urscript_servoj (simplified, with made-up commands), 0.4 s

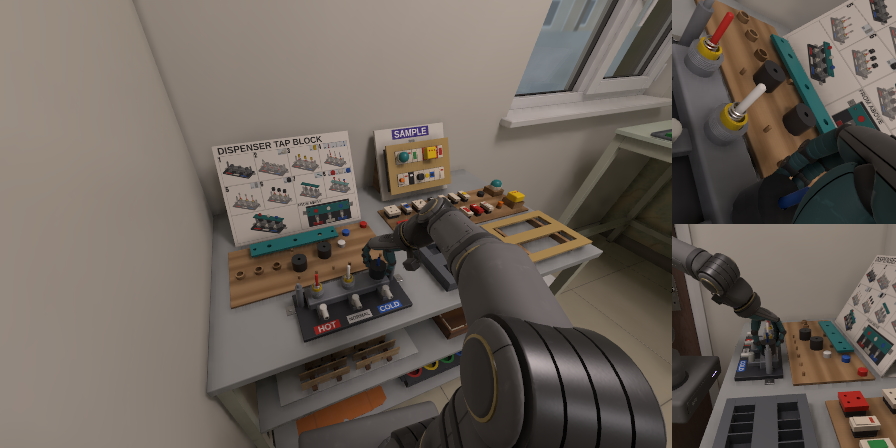R joints -3 -6 -24 116 36 56 -78, 420 -42 72, -1 0 -100, 77 64 -1, 36, tips 12 15 104, 18 63 105, 3 63 105. Torso joints 413. Camera 24 141 538, 77 -15 -62, -20 -98 0
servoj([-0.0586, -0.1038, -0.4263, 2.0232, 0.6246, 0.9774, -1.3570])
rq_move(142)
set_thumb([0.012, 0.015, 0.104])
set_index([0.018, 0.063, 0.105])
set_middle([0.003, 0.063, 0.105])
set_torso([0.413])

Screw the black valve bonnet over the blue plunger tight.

servoj([0.2725, -0.3146, 0.1391, 2.2265, -0.0507, 0.5865, 0.1489])
rq_move(189)
set_thumb([0.014, 0.029, 0.101])
set_index([0.017, 0.053, 0.103])
set_middle([0.003, 0.058, 0.104])
